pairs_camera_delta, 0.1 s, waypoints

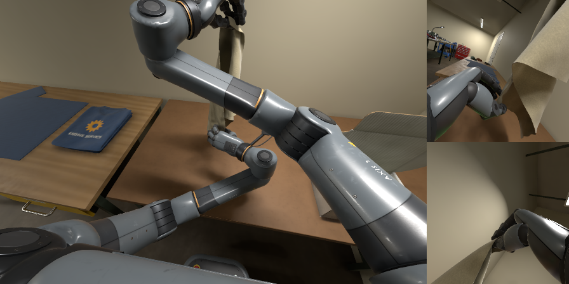R 49 -309 395, 67 -4 74, 32 -88 -34, 0, tips 16 41 124, 24 52 125, 6 50 126, -13 48 121. L 27 -50 612, -16 -43 89, 96 15 24, 20, tips 17 -26 124, 25 -61 125, 6 -63 125, -14 -64 121. Base. Head 9 49. Camera 626, 0 -66 -75

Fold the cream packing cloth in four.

R: position x=-1 y=+0 z=+0 rotation rx=+0.2 ry=-0.4 rz=-0.6 thumb thumb_x=+3 thumb_y=+20 thumb_z=-7 index index_x=-1 index_y=-11 index_z=-4 middle middle_x=+0 middle_y=-8 middle_z=-4 ring ring_x=+0 ring_y=+0 ring_z=+0 | L: position x=+4 y=+1 z=+0 rotation rx=-0.5 ry=+0.0 rz=+0.7 grip=-16 thumb thumb_x=+0 thumb_y=-8 thumb_z=+0 index index_x=+0 index_y=+9 index_z=-1 middle middle_x=+0 middle_y=+8 middle_z=+0 ring ring_x=+0 ring_y=+8 ring_z=+0 | head pan=+0.5 tilt=-0.1
